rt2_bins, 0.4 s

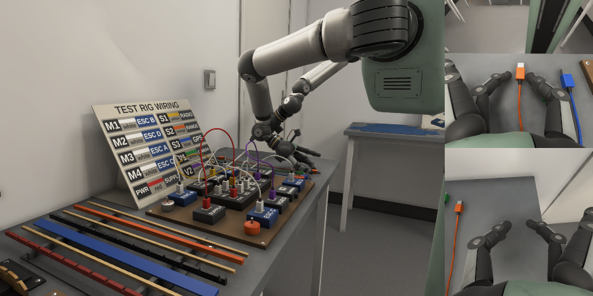R 683 -113 81, 73 15 -67, 26 -96 7, 25, tips 0 -22 145, 23 102 129, 0 20 147, -23 103 129. L 350 -37 16, -81 -25 -53, -26 96 -7, 24, tips 0 21 145, 23 -102 130, 0 -20 147, -23 -103 129. Base. Camera -169 903 317, 71 -67 -21, -69 -73 0

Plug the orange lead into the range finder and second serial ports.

0 128 128 128 128 128 128 205 128 128 128 128 128 128 128 128 128 128 128 128 128 128 128 128 128 128 255 128 111 124 128 128 128 128 145 121 128 128 128 128 128 128
